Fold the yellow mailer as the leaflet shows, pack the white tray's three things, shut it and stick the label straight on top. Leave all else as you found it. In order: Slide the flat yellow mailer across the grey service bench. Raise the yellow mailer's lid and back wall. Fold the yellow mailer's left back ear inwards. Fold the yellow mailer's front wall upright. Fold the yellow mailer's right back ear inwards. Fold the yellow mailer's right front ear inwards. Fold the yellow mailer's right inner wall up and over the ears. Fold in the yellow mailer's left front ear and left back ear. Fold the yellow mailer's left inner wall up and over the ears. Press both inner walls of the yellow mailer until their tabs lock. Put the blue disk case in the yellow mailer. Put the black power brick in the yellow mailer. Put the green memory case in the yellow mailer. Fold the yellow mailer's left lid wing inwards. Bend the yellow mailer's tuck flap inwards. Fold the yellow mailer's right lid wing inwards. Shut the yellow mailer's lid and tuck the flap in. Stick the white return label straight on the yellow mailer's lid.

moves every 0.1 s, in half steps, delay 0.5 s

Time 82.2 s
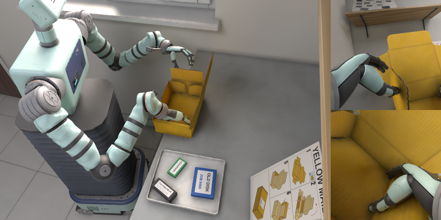C549 R493735429508598516597496478080t514494603i518589604m503588606e423718372 L503700480530558424416554508050t512492604i517430605m503429605e415730535

Rm500499501 L502506448523524510500t502518496i500488499m500487500
L502520442525514512500t503514495
Rm501500502 L499534439527502512500t503510496e533490468
L497548448530496512500t503505497e520498461
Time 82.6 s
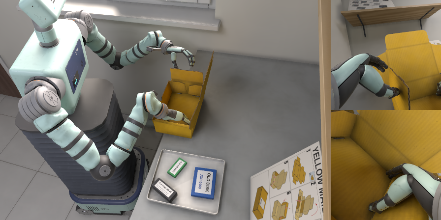C549 R492735429507598516597496478080t514495603i518589604m503588605e423718372 L503700477523562425416552518064t512499604i518423605m503423605e420728538

Rm501501502 L497558459532494510500t503500500
R500518500 L499562472534492507500t502496501
Rm500501501 L502558483535492503500t499493503
L507556495537492499500t501491504
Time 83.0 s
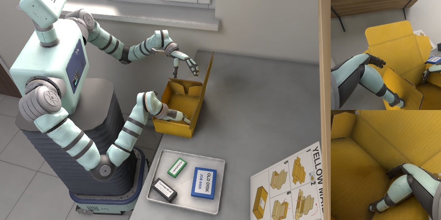C549 R492735429507599516597496478080t513494603i518589604m503588605e423718372 L503705466509577437415539536081t512517600i518411604m503410605e430723536

L510554504537492493500t497490504
Rm500501501 L513546509534490490500t498490503
L515536516529490489500t500492502
L510522512518494492500t499494502
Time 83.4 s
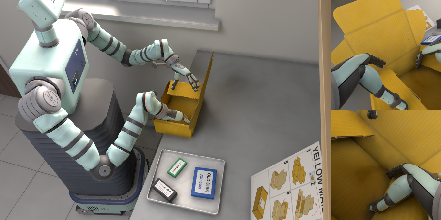C549 R492735429508598516597496478080t514495603i518589604m504589606e423718372 L502718460506591459412524540081t517519599i518411604m503410605e434722530

Rm500502500 L506508505508498497500t498495501
Lt496496501
Rm500503500 Lt495497500
Lt494498500
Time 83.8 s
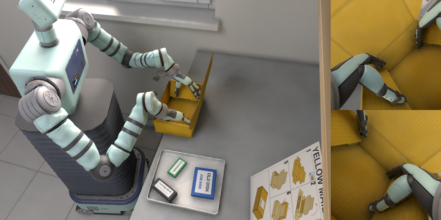C549 R492735429508598516597496478080t514495603i518589604m503589606e423718372 L505728463514598484410519539081t518508603i518411604m503410605e434722528

Lt493499499
Lt493501499
Rt496500500 Lt494502498
Lt494501499
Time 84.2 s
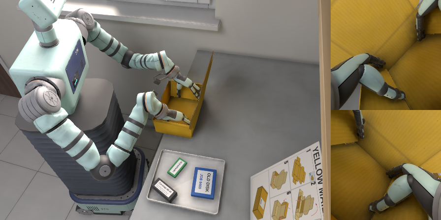C549 R492735429507598516597497478080t514495603i518589604m503589605e423718372 L505729464515598488410519539081t518505604i518411604m503410605e434722528

Rm500504501
hold
hold
Lt495501499
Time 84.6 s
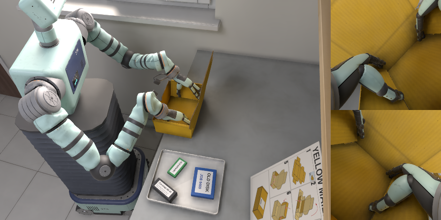C549 R492735429507598516597497478080t514495603i518589604m503589605e423718372 L505729463515598488410519539081t515505603i518411604m503410605e434723528

hold
hold
hold
Rm501505501
hold
